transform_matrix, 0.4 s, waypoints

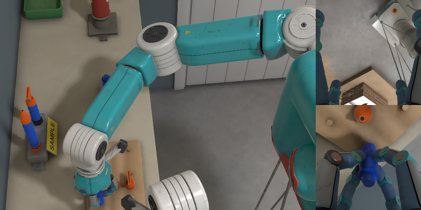R 525 -184 914, -1 0 -100, 25 97 0, 17, tips 0 -14 123, 15 0 123, 0 16 123, -15 0 123. L 415 61 1108, 0 0 -100, 0 -100 0, 126, tips 0 73 123, 73 0 123, 0 -73 123, -73 0 123. Base. Camera 517 348 1965, -14 -57 -81, -97 25 0
right matrix: -0.968 0.252 -0.010 0.525 0.252 0.968 0.002 -0.184 0.010 -0.001 -1.000 0.914; gripper: 0.017; thumb: 0.000 -0.014 0.123; index: 0.015 0.000 0.123; middle: 0.000 0.016 0.123; ring: -0.015 0.000 0.123
left matrix: 1.000 0.000 -0.001 0.415 0.000 -1.000 0.000 0.061 -0.001 0.000 -1.000 1.108; gripper: 0.126; thumb: 0.000 0.073 0.123; index: 0.073 0.000 0.123; middle: 0.000 -0.073 0.123; ring: -0.073 0.000 0.123
base: 0.000 0.000 0.000

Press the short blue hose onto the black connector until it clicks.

right matrix: -0.967 0.253 0.005 0.513 0.253 0.967 -0.007 -0.233 -0.006 -0.005 -1.000 0.981; gripper: 0.002; thumb: 0.000 0.015 0.100; index: -0.023 0.000 0.087; middle: 0.000 -0.024 0.087; ring: 0.025 0.000 0.086
left matrix: 1.000 0.000 0.000 0.414 0.000 -1.000 0.000 0.061 0.000 0.000 -1.000 1.108
